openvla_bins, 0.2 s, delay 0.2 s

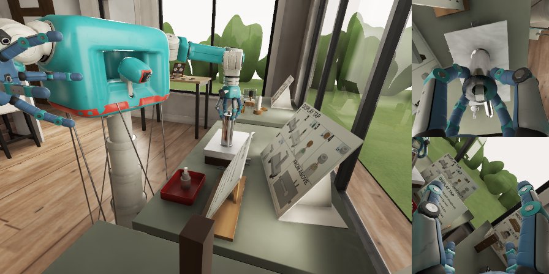R -246 -92 350, 97 2 24, 22 41 -89, 126, tips 0 -73 123, 72 0 123, 0 72 123, -72 0 123. L 94 -88 847, -3 92 38, -95 9 -29, 44, tips 0 28 122, 29 0 122, 0 -29 123, -28 0 122. Base. Camera 439, 4 -92 -38

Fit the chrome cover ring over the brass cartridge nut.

128 128 128 128 128 128 255 128 128 128 128 128 128 128 128 128 128 128 128 129 118 124 128 128 128 128 128 133 129 135 128 129 128 121 128 120 128 129 128 128 128
